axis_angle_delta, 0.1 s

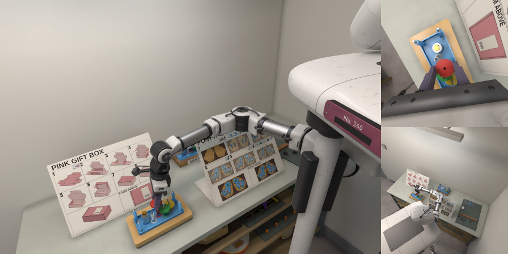R 335 614 101, -7 25 -97, 96 28 0, 42. Base. Camera -270 436 730, 89 2 -46, -3 -100 -9

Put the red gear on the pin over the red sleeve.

position: -0.1 0.0 -1.4; gripper: 3.2
base: 0.0 0.0 0.0
